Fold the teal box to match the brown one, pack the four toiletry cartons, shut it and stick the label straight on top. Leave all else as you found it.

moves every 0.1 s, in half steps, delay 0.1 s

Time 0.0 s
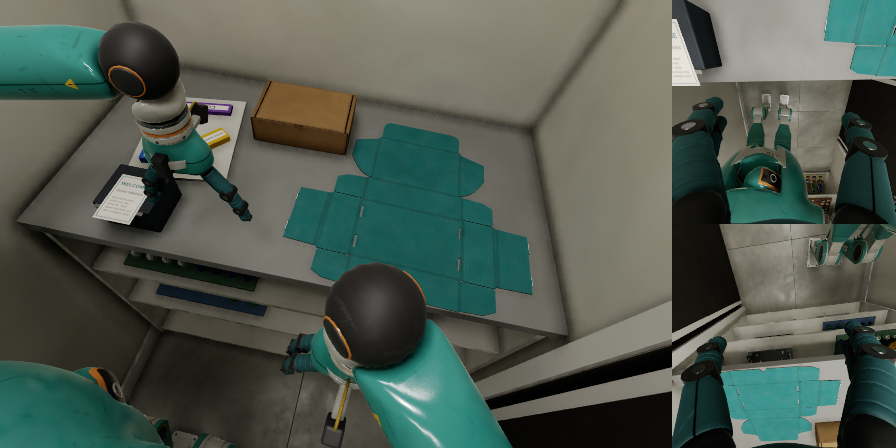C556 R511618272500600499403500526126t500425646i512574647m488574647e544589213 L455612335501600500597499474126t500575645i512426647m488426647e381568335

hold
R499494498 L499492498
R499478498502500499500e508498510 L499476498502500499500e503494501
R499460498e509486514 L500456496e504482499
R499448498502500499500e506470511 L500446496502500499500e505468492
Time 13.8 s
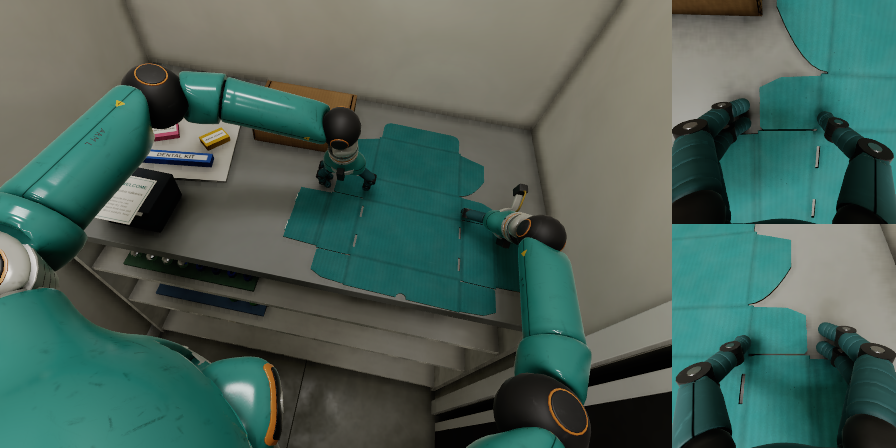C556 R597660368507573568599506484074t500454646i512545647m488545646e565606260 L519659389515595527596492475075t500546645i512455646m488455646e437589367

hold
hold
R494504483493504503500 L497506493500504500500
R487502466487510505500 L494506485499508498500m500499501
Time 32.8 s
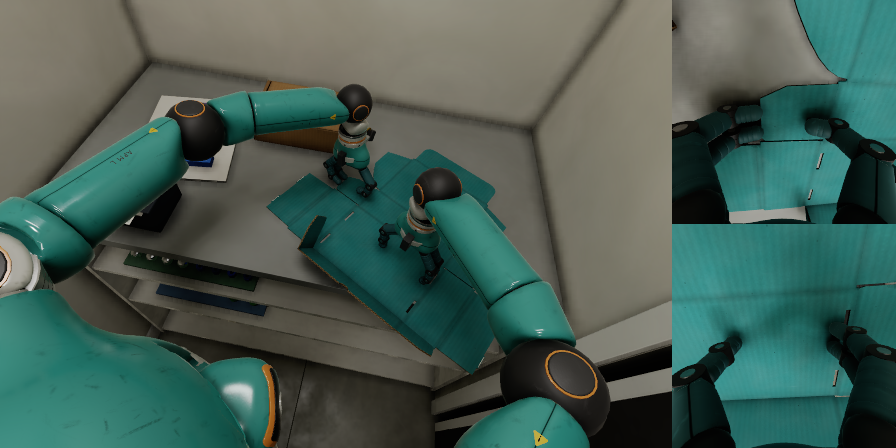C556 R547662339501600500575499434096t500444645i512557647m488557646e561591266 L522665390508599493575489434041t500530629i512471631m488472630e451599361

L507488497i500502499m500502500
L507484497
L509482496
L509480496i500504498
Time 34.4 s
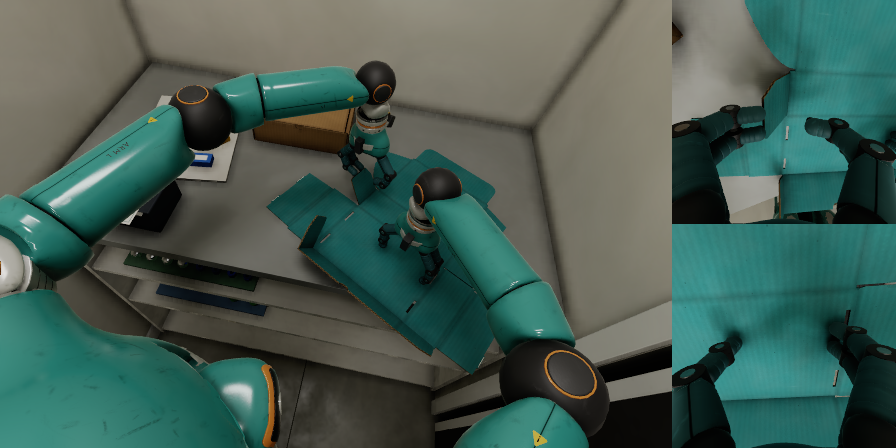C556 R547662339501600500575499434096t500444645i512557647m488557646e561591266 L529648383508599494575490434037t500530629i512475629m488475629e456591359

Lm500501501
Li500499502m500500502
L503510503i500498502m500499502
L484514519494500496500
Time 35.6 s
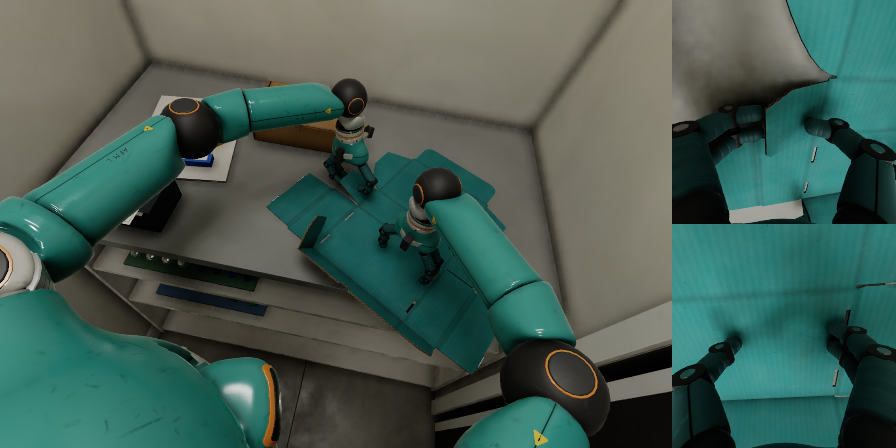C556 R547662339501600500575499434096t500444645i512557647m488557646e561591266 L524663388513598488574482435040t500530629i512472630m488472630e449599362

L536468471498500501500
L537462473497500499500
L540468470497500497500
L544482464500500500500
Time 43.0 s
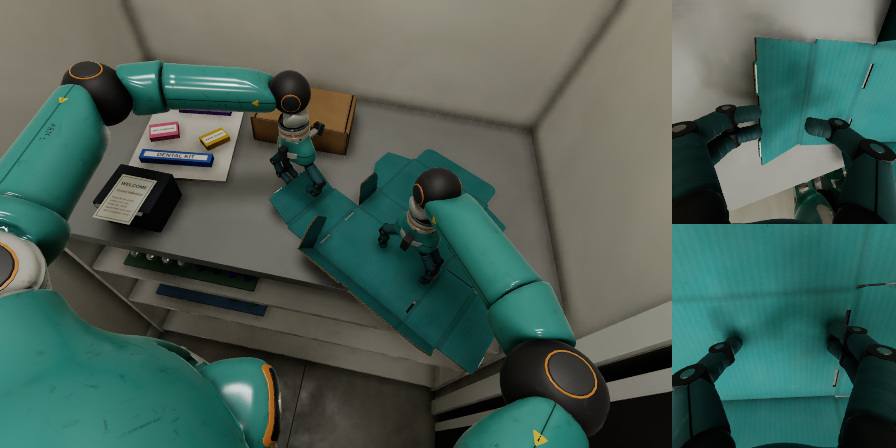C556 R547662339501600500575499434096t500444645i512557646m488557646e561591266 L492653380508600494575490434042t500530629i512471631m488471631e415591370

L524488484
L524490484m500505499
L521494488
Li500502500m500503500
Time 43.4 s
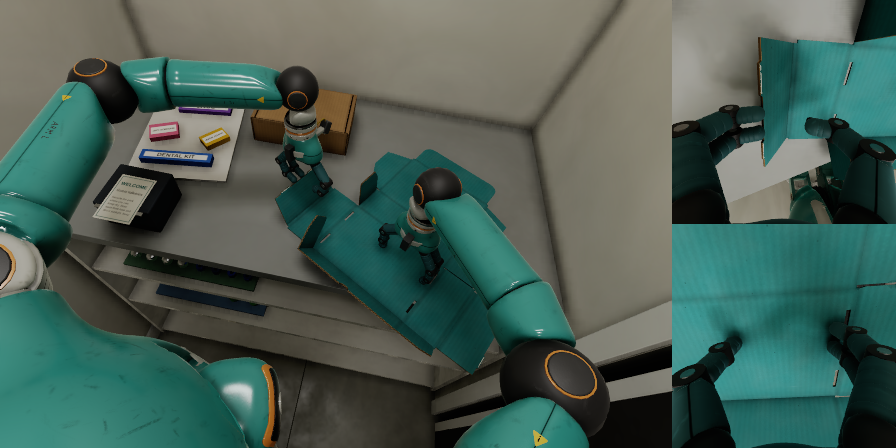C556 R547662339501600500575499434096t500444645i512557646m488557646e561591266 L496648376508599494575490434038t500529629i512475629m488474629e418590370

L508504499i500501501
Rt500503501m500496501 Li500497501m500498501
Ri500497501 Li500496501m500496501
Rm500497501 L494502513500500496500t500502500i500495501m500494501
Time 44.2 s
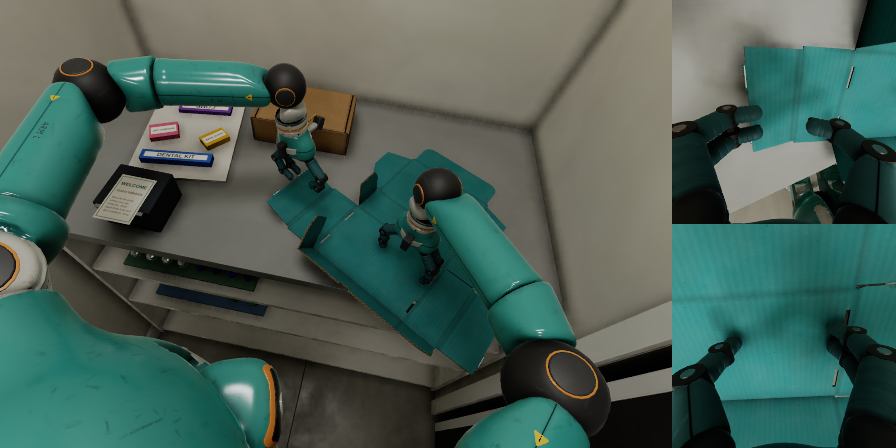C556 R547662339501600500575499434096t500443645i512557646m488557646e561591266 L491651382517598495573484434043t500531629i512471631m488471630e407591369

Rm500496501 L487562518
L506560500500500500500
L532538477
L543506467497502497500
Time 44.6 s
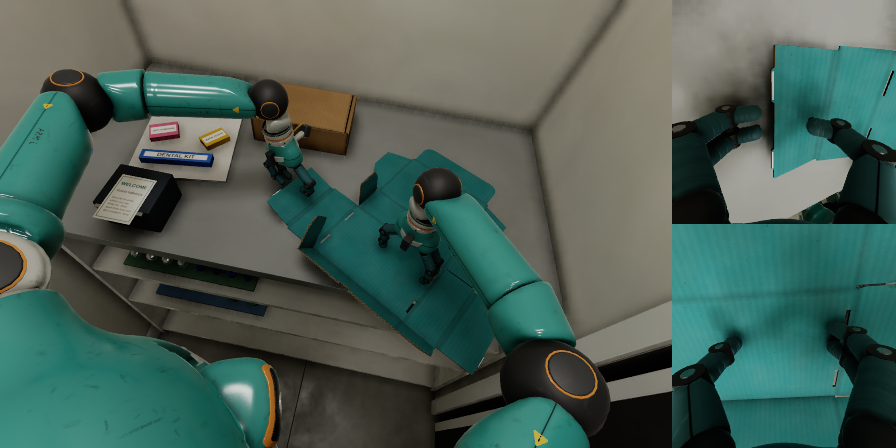C556 R547662339501600500575499434096t500443645i512557646m488557646e561591266 L489661384519598495573482434044t500531629i512470631m488470630e406595369

L536472471489502487500
L526448477485502482500
L521438477489502487500
L527436468494500496500
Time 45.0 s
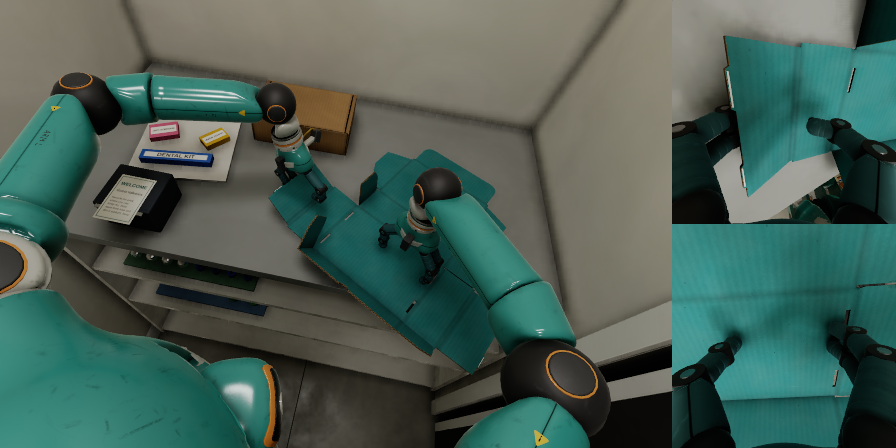C556 R547662339501600500575499434096t500443645i512557646m488557646e561591266 L496656377527596488570472435044t500531629i512470631m488470630e408596369

Rt500504501 L534442459e522470502
L538452453
L543462445
L546476442
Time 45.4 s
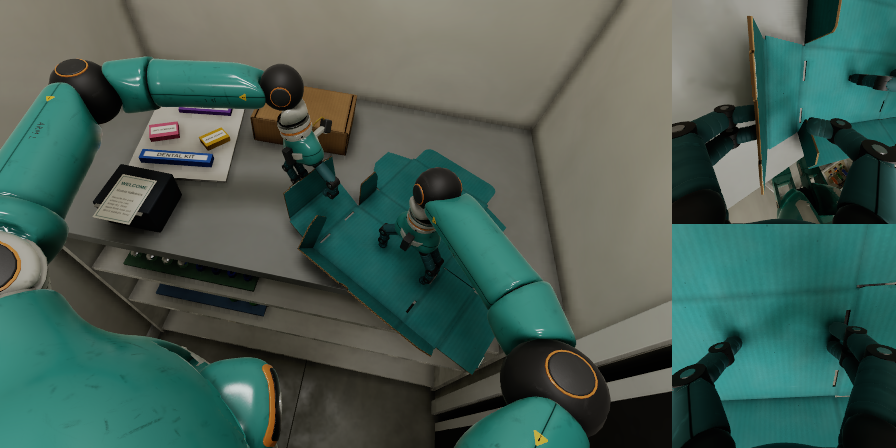C556 R547662339501600500575499434096t500444645i512557646m488557646e561591266 L502643368529595486570469435045t500531629i512469631m488469631e412590370

L549492438
Ri500496501m500495501 L553504437i500502499
L554510439i500501499
L545512451m500501501
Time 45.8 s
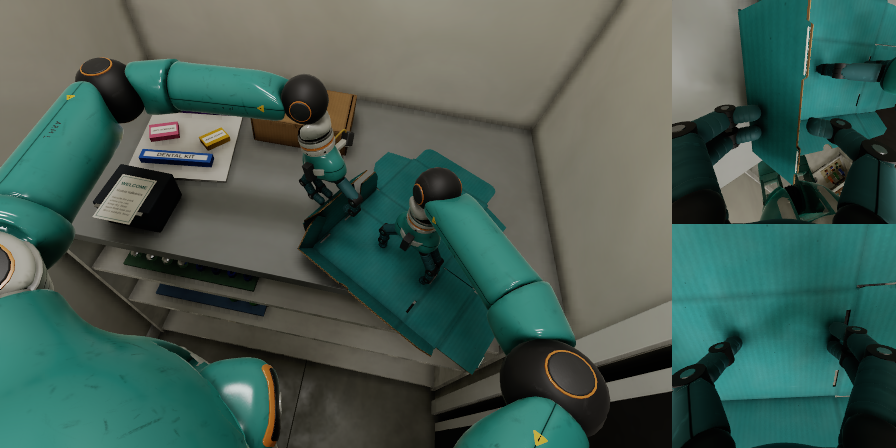C556 R547662339501600500575499434096t500444645i512557646m488557646e561591266 L513639354528595486570469435045t500531629i512470631m488469630e422590369

L525510476i500499500
L504494500503500501500m500502501
Rm500496501 L489466517507500506500
Rt500503501 L485442527511498513500
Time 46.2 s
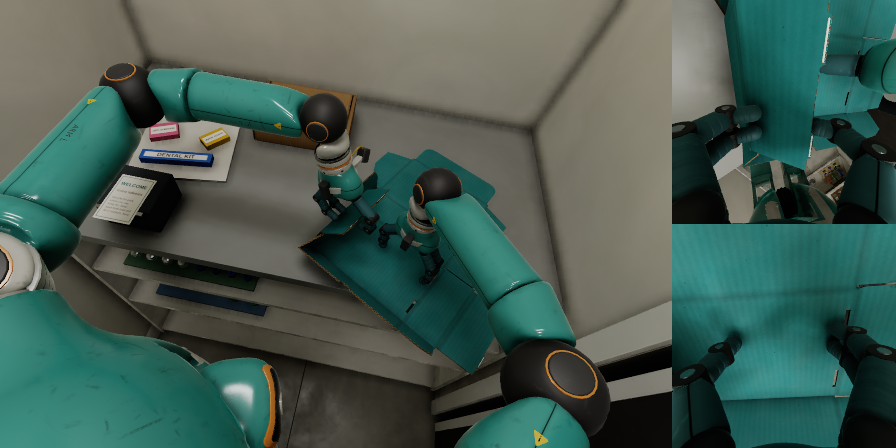C556 R547662339501600500575499434096t500443645i512557646m488557646e561591266 L518640348528595486570470435044t500531629i512470630m488470631e429590369

Ri500497501 L492432529515498518500
L500442523513498517500m500501499
L503472514
L502496506501500504500m500500499
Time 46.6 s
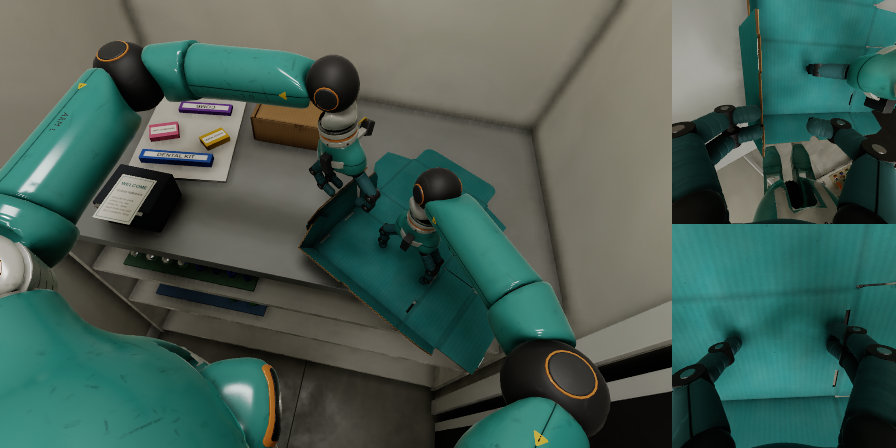C556 R547662339501600500575499434096t500443645i512557646m488557646e561591266 L515626353518598496573484434044t500531629i512470630m488471631e432580367

Rm500497501 Lm500499500
hold
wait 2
L503504503
L506504504
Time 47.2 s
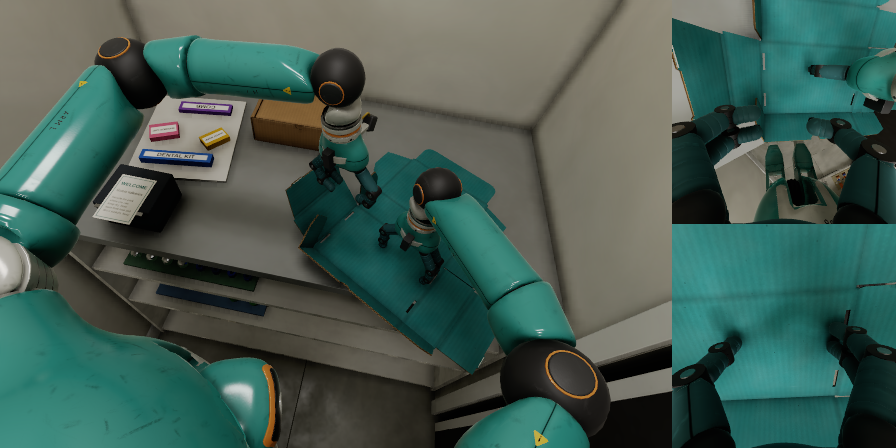C556 R547662339501600500575499434096t500443645i512557646m488557646e561591266 L515625353516599497573486433044t500531629i512470630m488471631e433580367

Rm500496501
L503504503
hold
R504534494t500505501i500496501m500495501 Lt500502501i500498501m500497501
R509500490t500515501i500488501m500488501 Lt500505506i500494507m500493507
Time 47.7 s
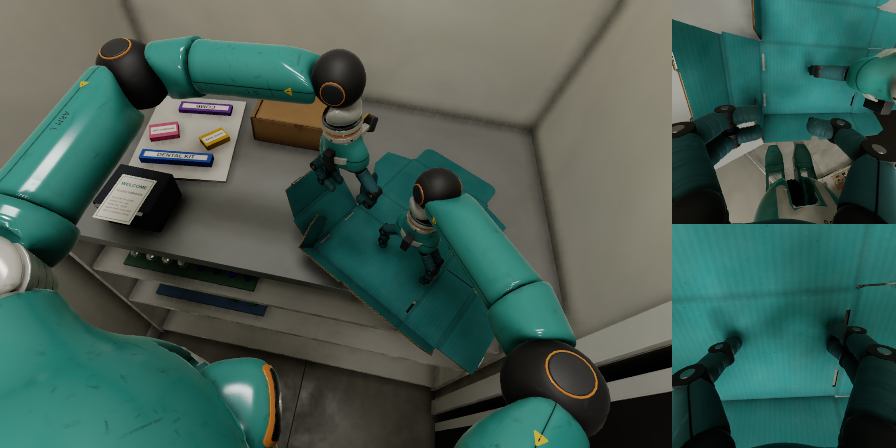C556 R547662339501600500575499434096t500443645i512557646m488557646e561591266 L516626353516599497573486433044t500531629i512470630m488471631e433580367

R513458484497502499500t500528499i500479501m500478501 Lt500507507i500494507m500493507
R515426471502518499500t500536496i500474499m500474499 Lt500505506i500494507m500494506
R506424453506536500500t500528494i500477497m500477497
R501458446507542502500t500482501i500502495m500502495
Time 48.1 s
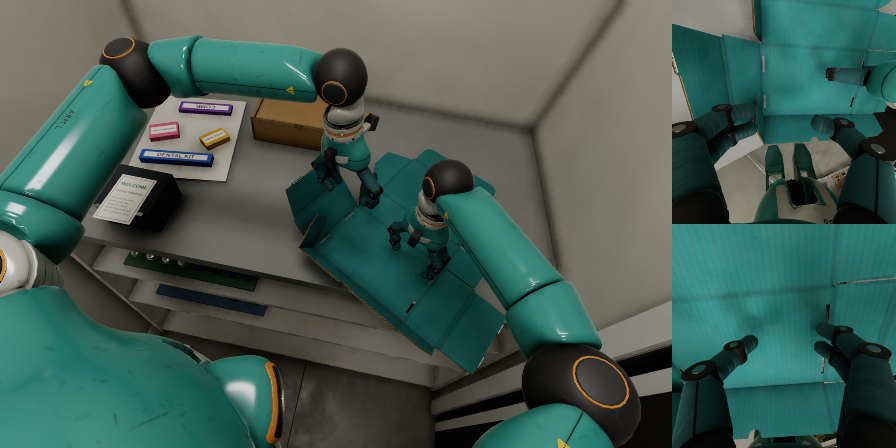C556 R549653335502600500572499430054t500467645i512539647m488538647e565586262 L516625354516599497573486433057t500538636i512463637m488463637e433580367

R499490470504524500500t500480500i500501485m500502485
Rt500486494i500502485m500502486
R499506503498500501500t500505487i500495489m500495490
Rt500510487i500499496m500499496 Lt500501501
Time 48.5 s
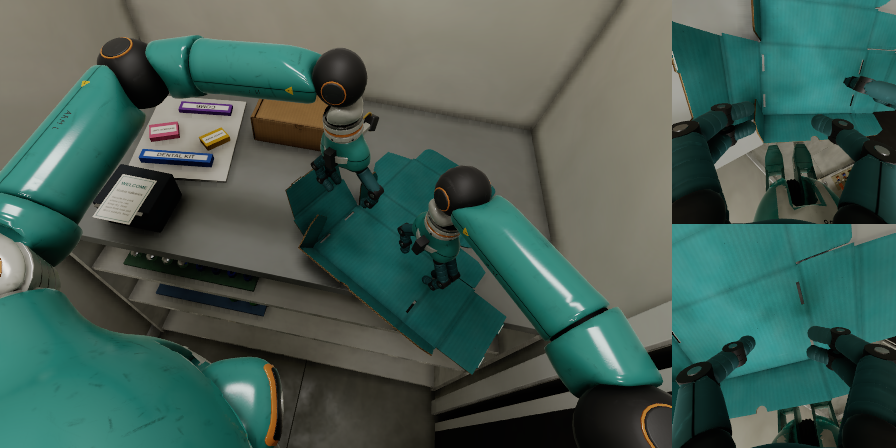C556 R549647328503600503557501418055t500459643i512531635m488531634e570582254 L516625353516599497573486433059t500538637i512462639m488462638e433580367

Rt500508491i500498499m500498499
Rt500507498i500496499m500496499
R500500500500500500500t500506505i500489497m500490497 L500500500
Rt500496503i500499500m500499500
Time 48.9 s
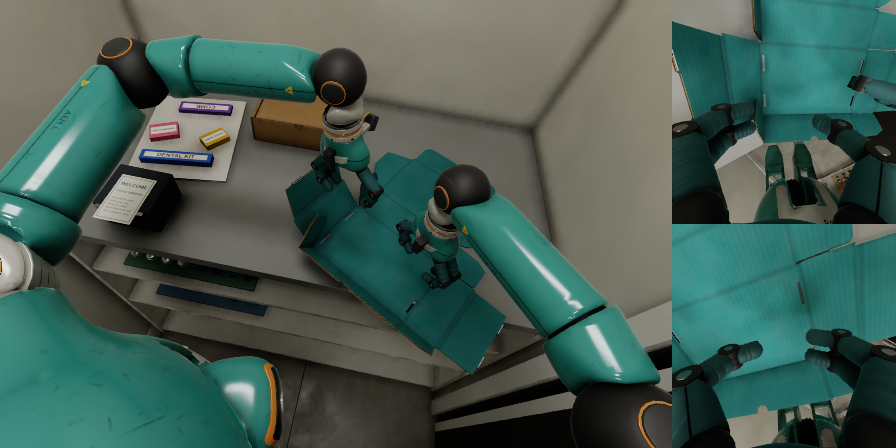C556 R549647328502600503557501418041t500470630i512529631m488528631e570582255 L516625353516599497573486433060t500539638i512462639m488462638e433580367

R499502498500502500500t500499498 L504504499501500502500
R499502485503514501500m500505501 L525524482503500514500
R498498473505526502500 L550546462506498526500
R499496464507532502500 L549574464505498524500
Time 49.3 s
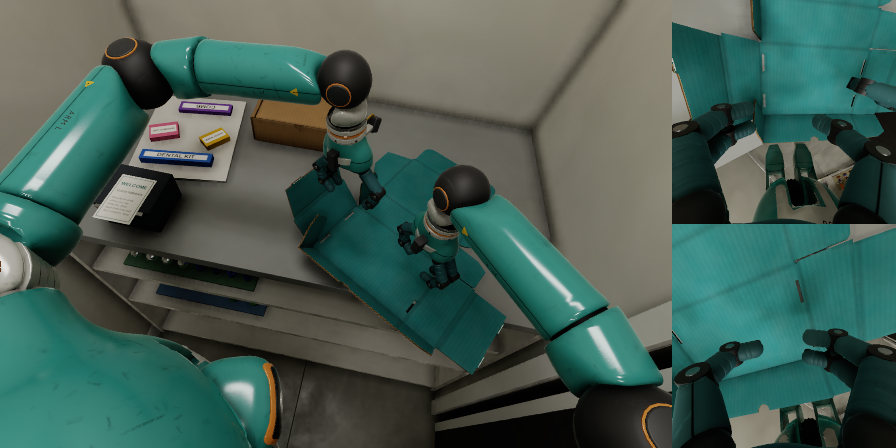C556 R549646327503600504553502415039t500471631i512527630m488526630e571581253 L518627352512599498574490433060t500539638i512462639m488462638e438580366

R497496463507534502500i500501500 L528594479503500514500
R493496464507534502500 L510608492
R494494466507536502500 L503604497
R496496455508544503500 L501578497
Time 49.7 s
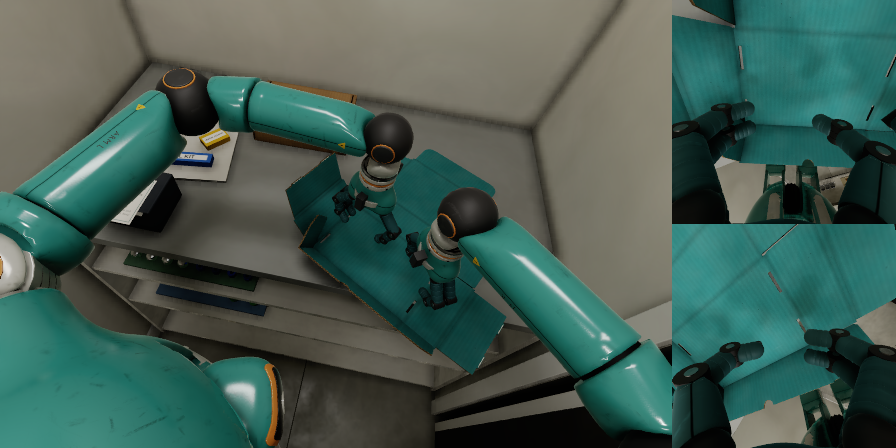C556 R548645319504600509530507405039t500471630i512528630m488528630e575579245 L525646346500600500575501434060t500539638i512462639m488462638e452588361

R495500442510554503500 L501544497
R495500436510558503500 L502528499
R493500436510560503500 L500526500
R493500436510560503500e510486449 L498518501
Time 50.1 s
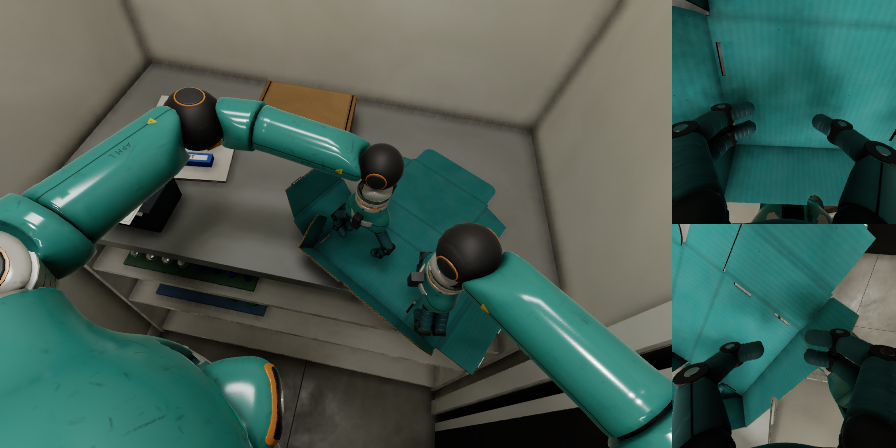C556 R547644307507599514492515401040t500471630i512528630m488528630e580578233 L525658346500600500575500434060t500539638i512462639m488462638e452594361

R494500438510560503500
R494500438511560502500
R492500441510558503500
R494500462505538502500
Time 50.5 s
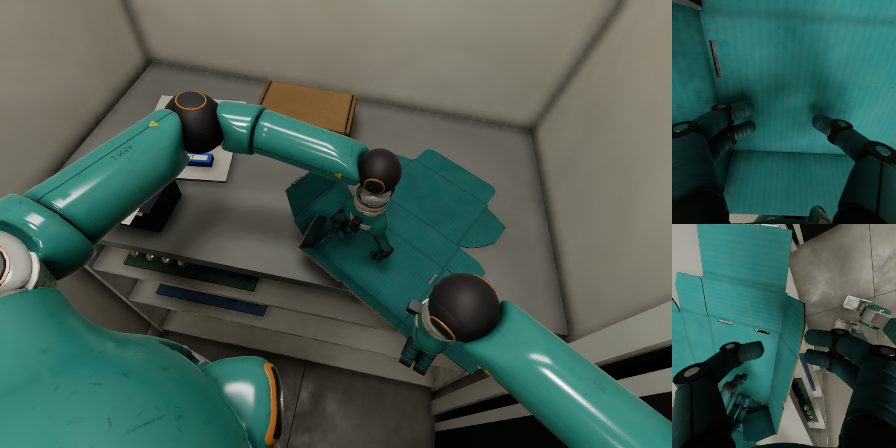C556 R546644293514597518449523417040t500471630i512528630m488528630e582575222 L525660346500600500575500434060t500539638i512462639m488462638e452595361

hold
hold
hold
R502500499500500500500
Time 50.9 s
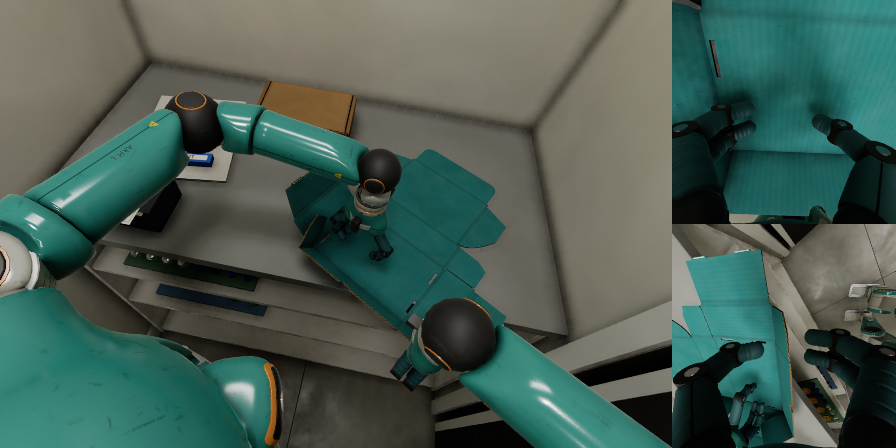C556 R546644288516597518436524427040t500471630i512528630m488528630e582575219 L525660346500600500575500434060t500539638i512462639m488462638e452595361

hold
L499500498
L497500497
hold
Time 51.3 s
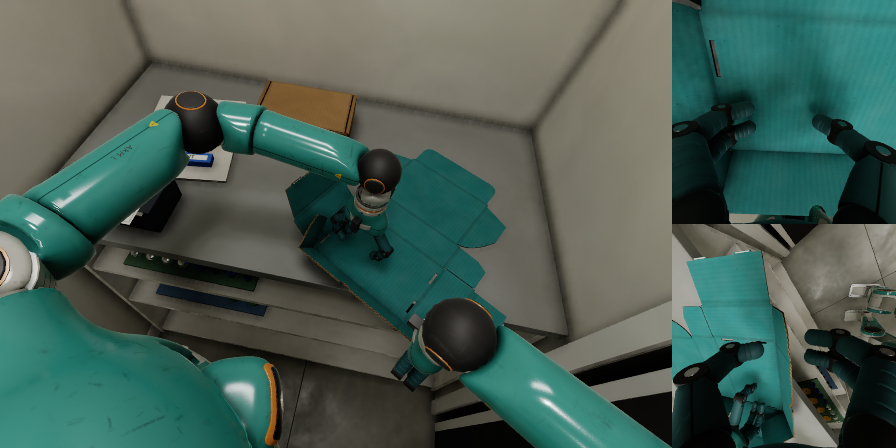C556 R546643288516597518436524427040t500471630i512528630m488528630e582575219 L525660346500600500575500434060t500539638i512462639m488462638e452595361

L499500498
hold
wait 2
L500508500
L500518500501500502500
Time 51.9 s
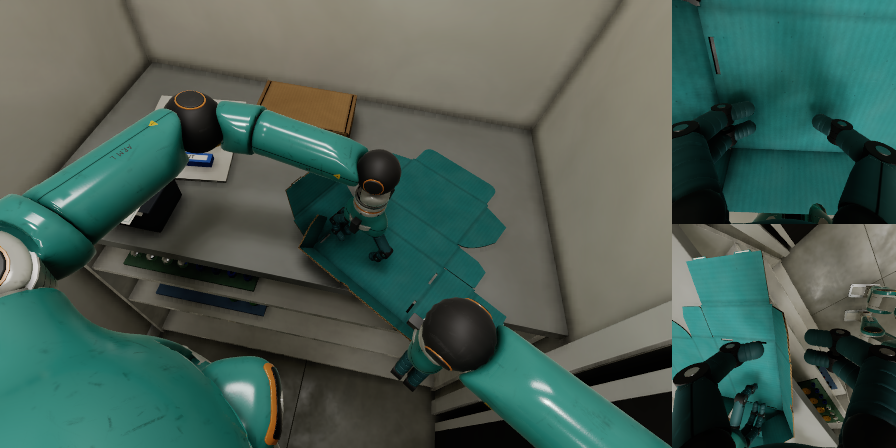C556 R546643288516597518436524427040t500471630i512528630m488528630e582575219 L525660346500600500575500434060t500539638i512462639m488462638e452595361

L500522500501500504500
L500522500
L498522501t500501500
L497524503
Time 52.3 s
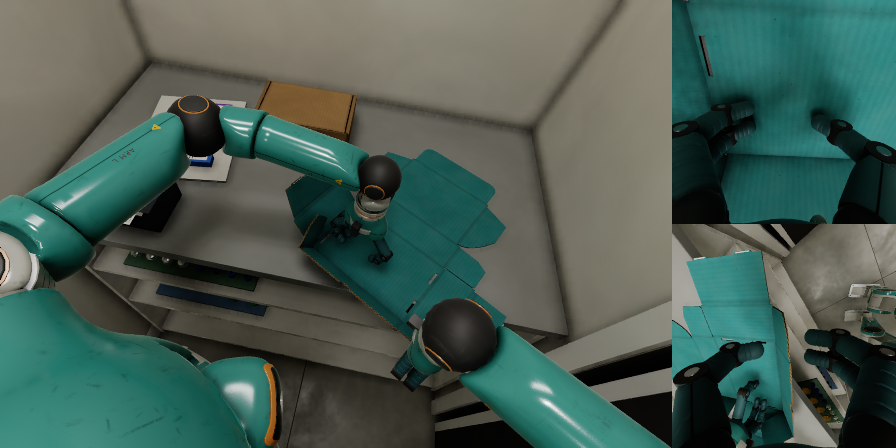C556 R546643288516597518436524427040t500471630i512528630m488528630e582575219 L525663345500600501575501433059t500537636i512461639m488462638e452597360

L497524503501500504500
Lt500503502
hold
Lt500504503i500501501m500500501
R503502503 L497524503
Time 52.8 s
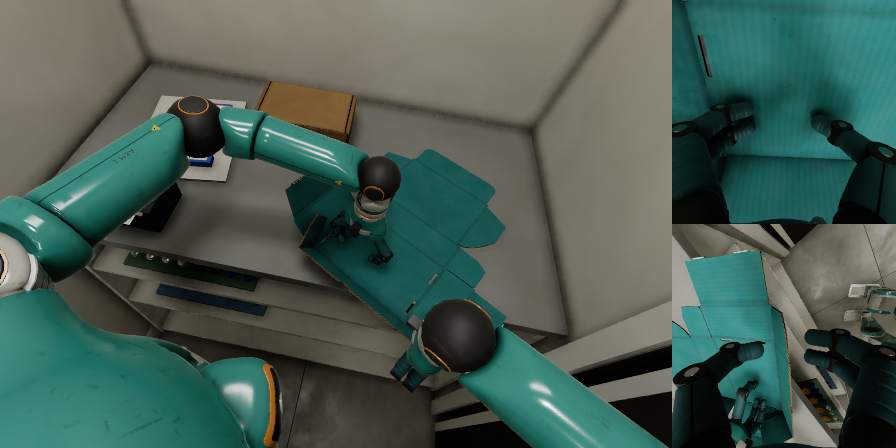C556 R546644288516597518436524427040t500471630i512528630m488528630e582575219 L525663345500600501575501433059t500538636i512461638m488462638e453597360

R519532510 L497526503t500504504
R535566519 L497530503
R543580529e504540511 Lt500505504
R547578538e502538521 L495530504i500502501m500501501
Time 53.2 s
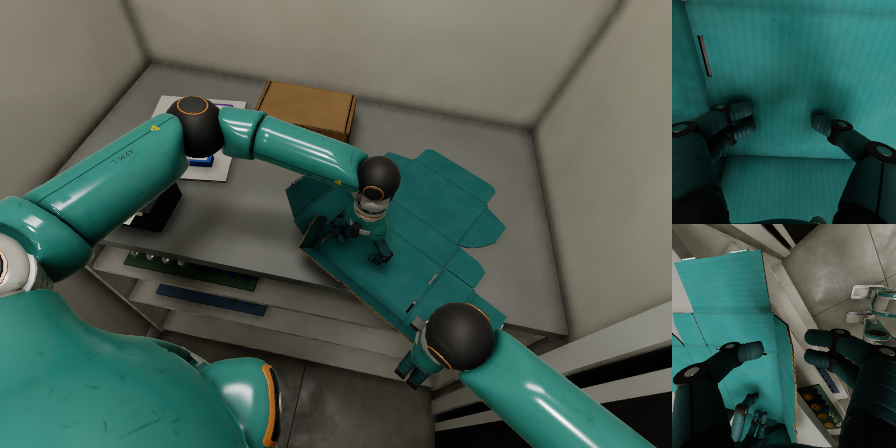C556 R550653291516597518436524427040t500471630i512528630m488528630e583580219 L525663345500600501575500433059t500537636i512461638m488461638e452597360

R547544544 Lt500506504
R549508544 Lt500507504
R541476546503500497500
R531464553505500496500 Lt500506504i500502501
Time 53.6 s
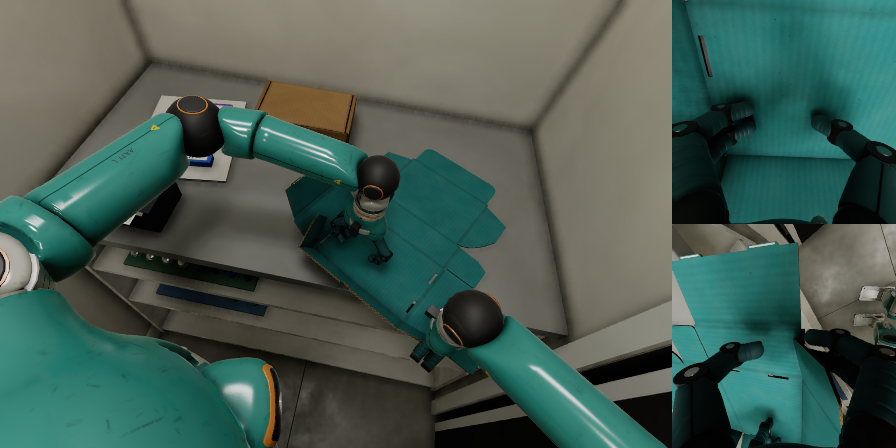C556 R560661300516597518436524427040t500471630i512528630m488529630e583585223 L525663345500600501575500433059t500538637i512462638m488462638e452597360

R515470561505500496500
R504484567504500494500m500498500 Lm500500501
R491492567506500493500
R479496564509500495500e482500554
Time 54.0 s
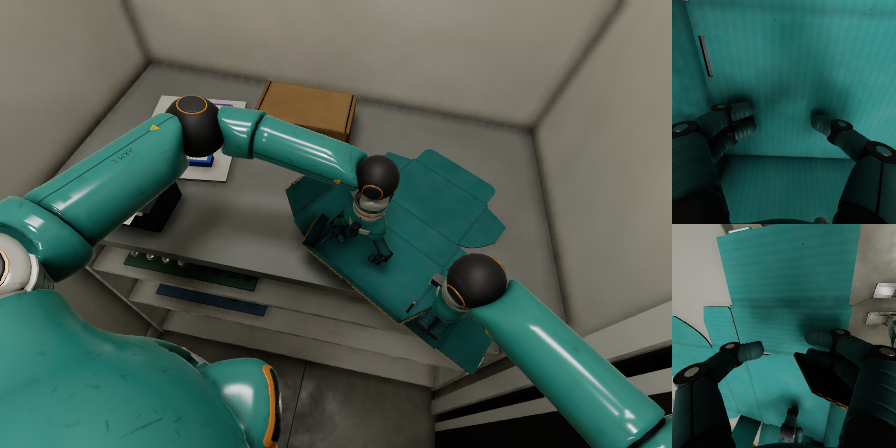C556 R562655313519596522437529428040t500471630i512528630m488529631e581584231 L525663345501600501575500433059t500538637i512462639m488462639e452597361

R464504552507500495500m500498500 Lt500506503
R451512540505500496500 Lm500500501
R444524521
R446528505
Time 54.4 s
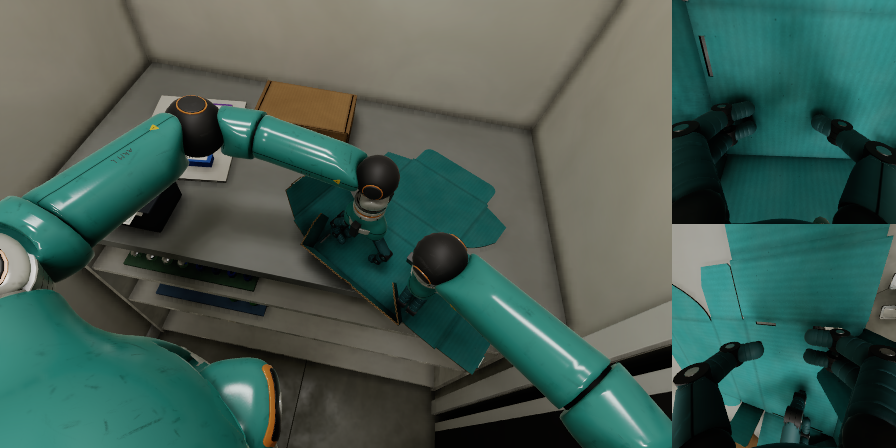C556 R553657323522594526438534429039t500471630i512528630m488527631e577586243 L525663345501600501575500433059t500538637i512462639m488462639e452597360

R467522498
R491506499
R520480507 Lm500499501
R540458510m500501500
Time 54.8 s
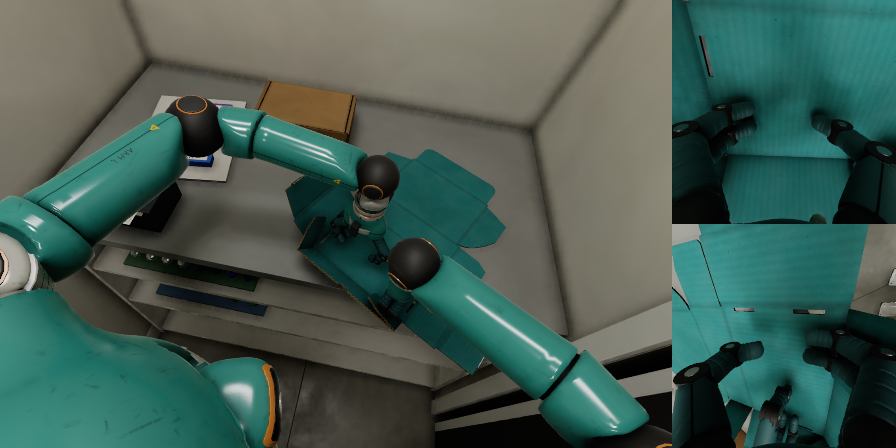C556 R547659322522594526438534429039t500471630i512528630m488527631e575588247 L525663345500600501575500433059t500538637i512462639m488463639e452597360

R541444506
R532438501
R525434497m500501500
R525436497498498501500e504458481 Lt500505502i500501500
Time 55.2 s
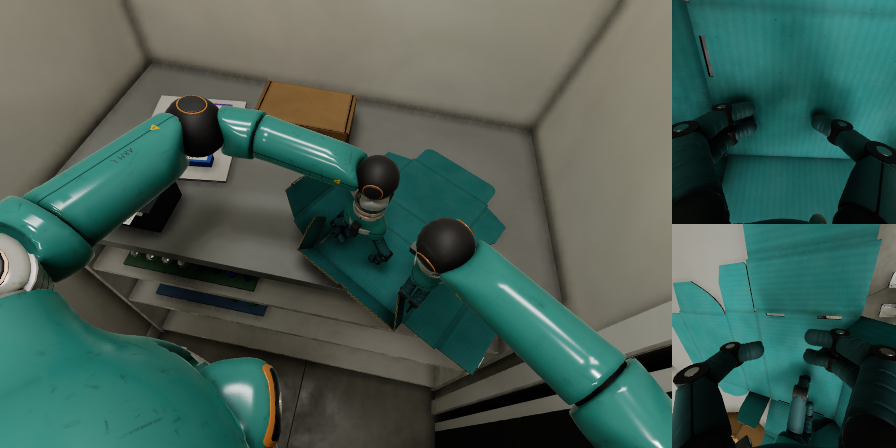C556 R555645323522594526438534429039t500471630i512528630m488527631e577580241 L525663345500600501575500433059t500538637i512462639m488463639e452597360

R530458501496478500500 Lm500498501
R537486507491454499500
R540500508489442498500
R541502508489440498500
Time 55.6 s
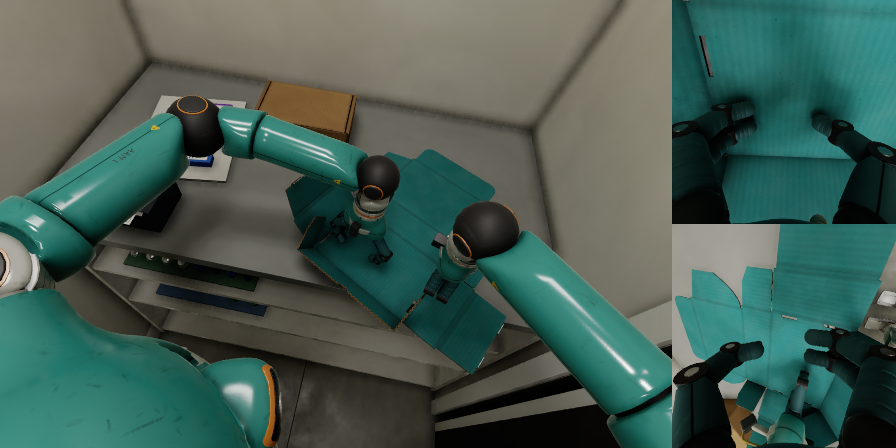C556 R561639323516595526457531415039t500471630i512528630m488528631e578577238 L525663345500600501575500433059t500538636i512462638m488463638e452597361

R540502510489440500500
R540502510489438500500
R540502510489438498500 Lt500504503
R540504510489440498500
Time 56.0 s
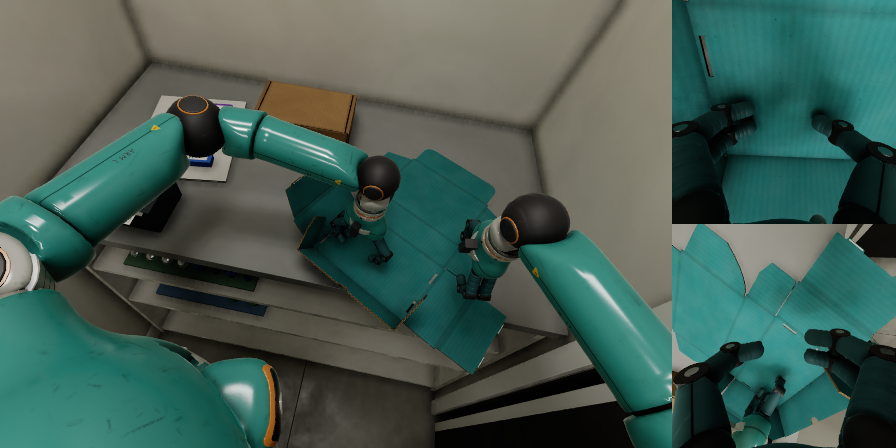C556 R569639325505597524500524403039t500471630i512528630m488528631e579579237 L525663345500600501575501433059t500538636i512462638m488462638e452597361

R540510510490440497500 Lm500498501
R541516512490438497500 Li500501501
R542534516489440498500
R543556518489442498500 L497532503i500501501m500498501
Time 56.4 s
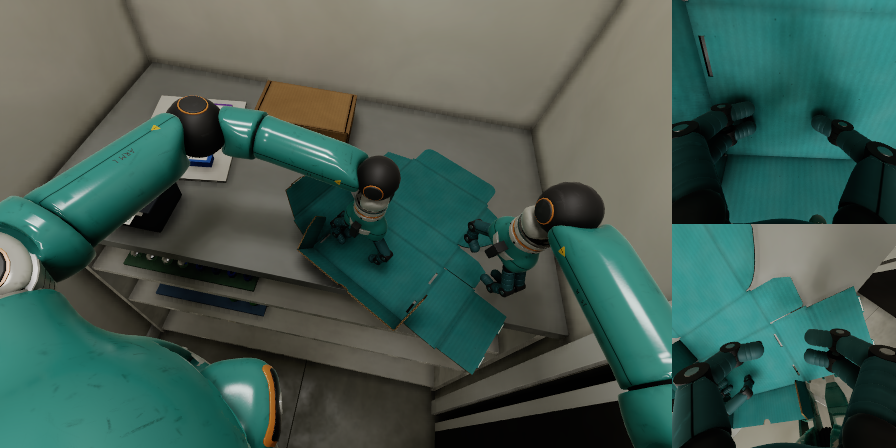C556 R577641327496599516544516412039t500471630i512528630m488528631e578582241 L525663345500600501575501433059t500538636i512462638m488462638e452597361

R539574519491448499500
R535580519493456498500
R525560514495472498500
R514530510497486499500
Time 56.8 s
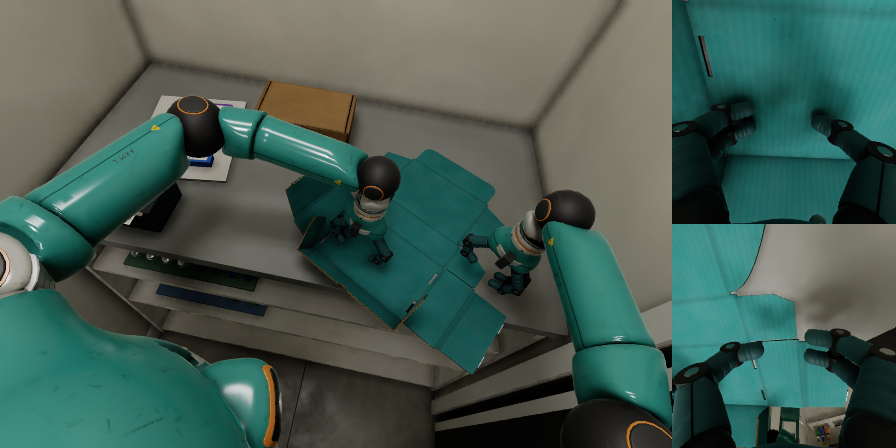C556 R584656330492599508572511432039t500471630i512528630m488528631e573591252 L525663345500600501575501433059t500538636i512462638m488462638e452597360

R508512503
hold
hold
hold
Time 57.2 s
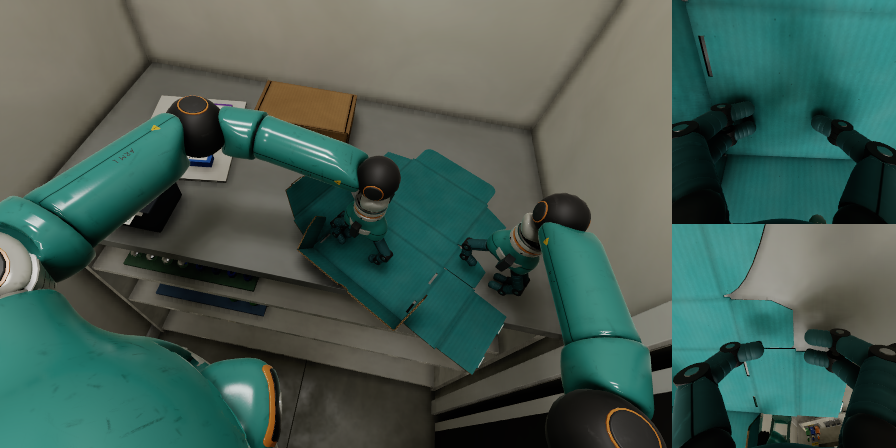C556 R585658330492599507575511434039t500471630i512528630m488528631e571593254 L525663345500600501575501433059t500538636i512462638m488462638e452597360

Lt500504503
Lm500497502
R505504507
hold
R502504506
hold
